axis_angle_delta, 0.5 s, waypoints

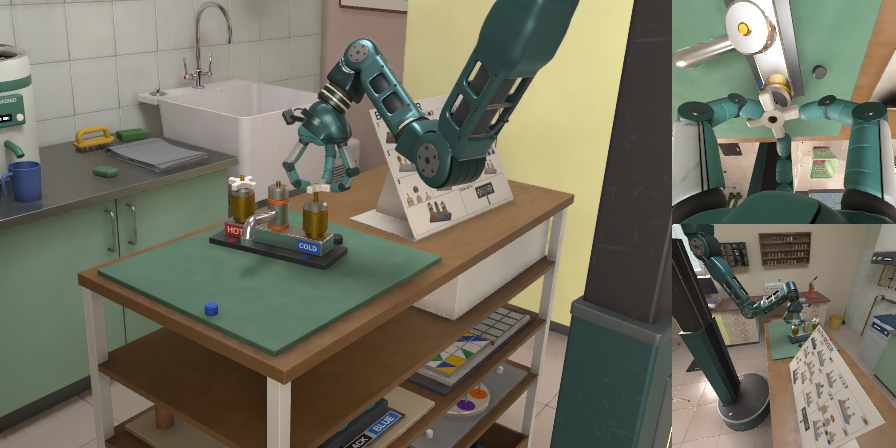R 501 -22 146, 1 0 -100, -43 -90 -1, 41, tips 0 -31 138, 24 14 136, -24 14 136. Base. Camera -417 900 568, 65 -68 -35, -71 -70 4

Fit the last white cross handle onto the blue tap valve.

position: 0.1 0.0 -2.3; rotation: -0.91 0.41 0.04 2.0; gripper: 2.6; thumb: 0.0 2.1 -1.4; index: -2.4 -1.5 -1.9; middle: 2.4 -1.5 -1.9
base: 0.0 0.0 0.0
